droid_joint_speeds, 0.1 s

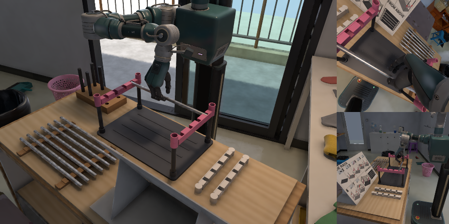R joints 94 20 -84 121 83 -98 102, 363 67 969, -38 0 -93, 92 -2 -38, 20, tips 15 30 125, 24 64 126, 7 64 125, -10 40 66, -21 39 60. Torso joints 638. Base. Camera 1083 635 1536, -65 -49 -58, -62 79 2

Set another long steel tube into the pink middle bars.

[0.02, 0.23, 0.06, -0.36, 0.00, 0.03, -0.59, 0.79, 0.000, 0.000, 0.000, 0.000, 0.000, 0.000, 0.000, 0.000, 0.000, 0.000, 0.000, 0.000, 0.000, 0.000, 0.000, 0.000, 0.000, 0.000, 0.00]
